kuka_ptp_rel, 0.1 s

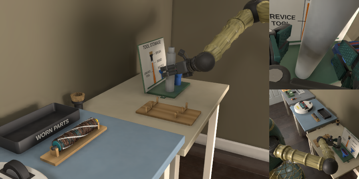R joints 98 61 57 129 11 94 116, 713 -381 881, 77 -52 -38, -56 -83 0, 88. Torso joints 597. Camera 421 852 1230, 35 -87 -34, -93 -37 -1

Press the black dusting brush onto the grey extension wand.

PTP_REL {A1 0.20, A2 -0.35, A3 0.23, A4 2.02, A5 0.49, A6 2.26, A7 0.33}
